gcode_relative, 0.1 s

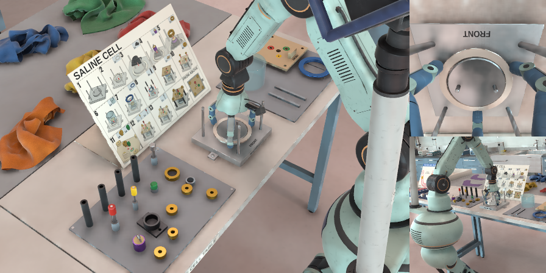R 426 -67 29, 0 0 -100, 49 87 0, 107, tips 0 -65 147, 52 29 147, -52 30 147. Base. Camera -181 870 1100, 43 -57 -70, -80 -60 -1

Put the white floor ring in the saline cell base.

G91 G1 X0.3 Y0.3 Z2.4 A0.0 B0.0 C0.0 S111.5
M100 (thumb) 0.0 -1.6 -0.2
M100 (index) 2.3 1.1 -0.1
M100 (middle) -2.3 1.0 0.0
